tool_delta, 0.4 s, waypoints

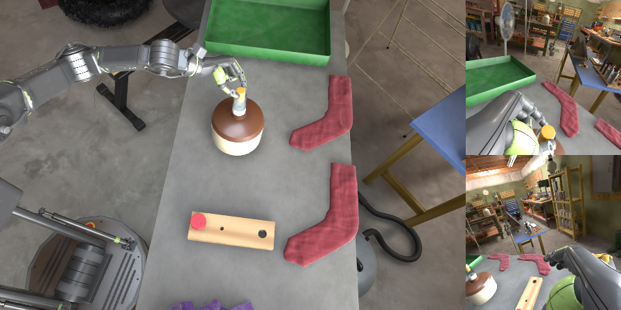R -178 539 -14, 20 62 76, 98 -13 -15, 96, tips 15 -12 123, 21 106 124, 4 106 125, -13 107 122, -28 104 102. L 49 693 531, 61 68 -40, -55 -1 -84, 10, tips 15 -28 124, 15 -62 125, 7 -45 62, -10 -43 56, -22 -42 51. Base. Camera 935, 4 90 43, 100 -4 0

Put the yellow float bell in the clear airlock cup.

R500500500 L500500501500500500504t500503500i500496500m500501501r500501500l500500500 B500500500
